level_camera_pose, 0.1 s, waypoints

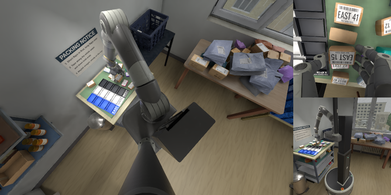R -298 889 578, -1 100 0, 46 0 89, 72, tips 0 -49 176, 30 44 178, 0 46 178, -30 44 178. Base. Camera 983, 0 93 36, 100 0 0
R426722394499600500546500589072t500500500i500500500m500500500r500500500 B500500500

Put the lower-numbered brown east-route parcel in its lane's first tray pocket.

R426712389500600500524500597058t500506499i500496500m500495500r500496500
